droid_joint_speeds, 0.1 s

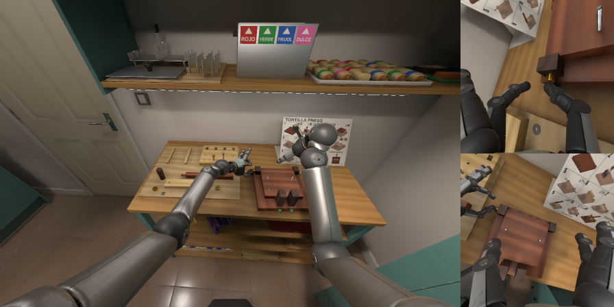R joints 29 8 -4 108 26 -104 44, 661 -290 265, 56 -3 -83, 33 -91 26, 126, tips 0 -73 146, 23 95 135, 0 73 147, -23 97 134. L joints 41 -11 -10 42 -34 -28 35, 761 -114 77, 52 -66 -53, -76 -9 -64, 21, tips 0 20 145, 23 -102 129, 0 -19 147, -23 -101 131. Torso joints 852. Base. Head 0 41. Camera 140 1 727, 75 0 -66, 0 -100 0

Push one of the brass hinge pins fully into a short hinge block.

[0.00, 0.00, 0.00, 0.00, 0.00, 0.00, 0.00, 0.00, 0.000, 0.012, 0.000, 0.000, 0.000, 0.000, 0.000, 0.000, 0.000, 0.000, 0.000, 0.000, 0.00, 0.00, 0.00, 0.00, 0.00, 0.00, 0.00, 0.81, 0.000, 0.000, 0.000, 0.000, 0.000, 0.000, 0.000, 0.000, 0.000, 0.000, 0.000, 0.000, 0.000, 0.000, 0.000, 0.00, 0.00, 0.00]
